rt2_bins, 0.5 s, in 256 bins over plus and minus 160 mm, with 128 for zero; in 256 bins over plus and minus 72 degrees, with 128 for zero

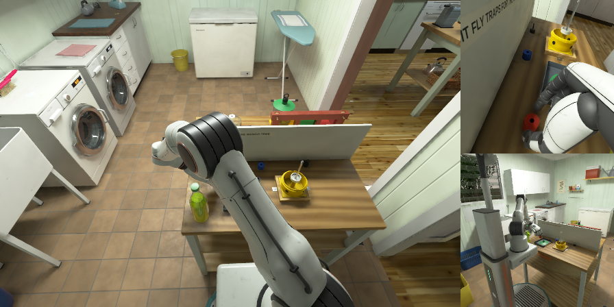R 607 219 41, 34 -7 -94, -20 -98 0, 25, tips 21 34 176, 22 99 178, 9 62 105, -14 57 94, -30 55 84. Base. Camera 21 155 827, 67 -3 -74, -4 -100 0

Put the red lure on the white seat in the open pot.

0 130 128 122 128 128 128 213 128 130 128 128 125 128 128 128 128 128 128 128 128 128 128 128 128 128
